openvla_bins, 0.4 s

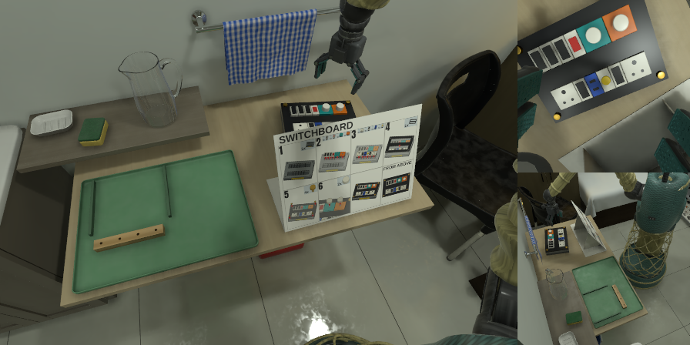R 241 -277 882, 0 57 82, 80 49 -34, 112. Base. Camera 800, 0 -57 -82

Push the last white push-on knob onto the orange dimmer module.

done
